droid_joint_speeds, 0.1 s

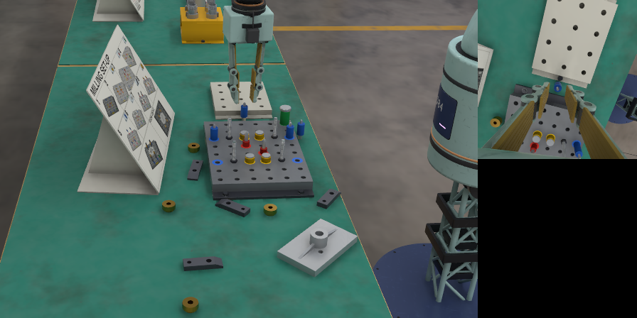R joints 10 44 121 0 15 72, 669 -117 80, 0 0 -100, -99 -13 0, 38. Torso joints 221. Camera 902 1644 904, -11 -86 -50, -99 11 3

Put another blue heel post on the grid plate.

[0.00, 0.15, 0.02, 0.00, -0.18, 0.00, 0.79, 0.000]
